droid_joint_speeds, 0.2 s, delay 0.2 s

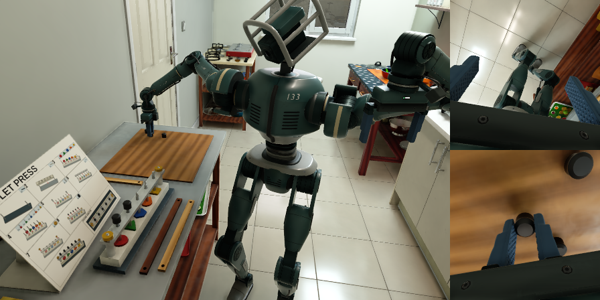R joints 73 134 -117 80 -68 55 9, -53 -699 44, 0 0 -100, -96 -29 0, 23. L joints 157 66 -120 104 -57 115 -111, 336 350 424, 0 0 -100, 50 -86 0, 110. Torso joints 393. Base. Camera 1129 290 740, -80 -38 -47, -44 90 3

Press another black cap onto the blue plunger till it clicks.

[-0.44, 0.03, 0.43, 0.77, -0.15, -0.11, 0.78, 1.00, 0.00, 0.00, 0.00, 0.00, 0.00, 0.00, 0.00, 0.00, 0.001, 0.000, 0.000, 0.00]
